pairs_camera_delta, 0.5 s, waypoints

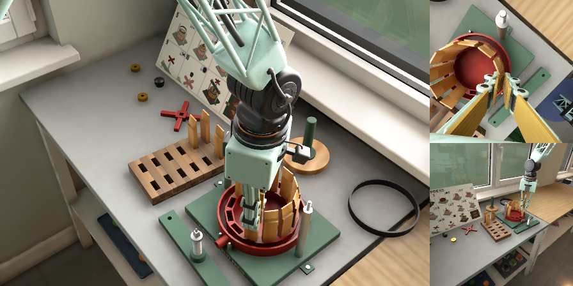R 76 149 969, 1 71 71, -38 66 -65, 11. Base. Camera 906, -1 -71 -71

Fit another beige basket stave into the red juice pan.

position x=+0 y=-11 z=-11 grip=+6 | base forward=+0 left=+0 turn_left=+0.0
